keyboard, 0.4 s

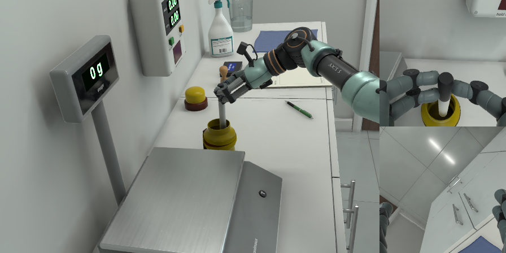R 695 450 1426, 0 100 0, -86 0 -51, 126, tips 0 -75 146, 12 74 147, -12 74 147. L 18 462 912, -85 49 19, 24 3 97, 11, tips 0 18 130, 12 -11 130, -12 -11 131. Camera 653, -6 52 85, 99 12 0

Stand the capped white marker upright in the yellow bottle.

L> f57 x11
